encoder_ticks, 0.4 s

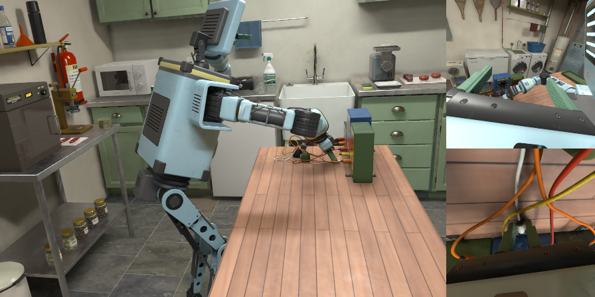R joints 98 49 -95 100 46 -70 86, 579 -302 15, 45 -19 -87, 39 92 0, 21. L joints 104 19 -14 136 -104 85 33, 329 47 565, 41 -91 -7, -91 -41 -9, 110. Torso joints 435. Base. Camera -562 -1629 682, 39 87 -32, 90 -43 -8
3162,2605,962,3190,2573,1246,3022,21,3229,2259,1893,3591,863,3015,2422,110,435,0,0,2048

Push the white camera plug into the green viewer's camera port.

3161,2605,962,3187,2572,1249,3022,0,3230,2258,1892,3590,862,3015,2422,110,435,0,0,2048
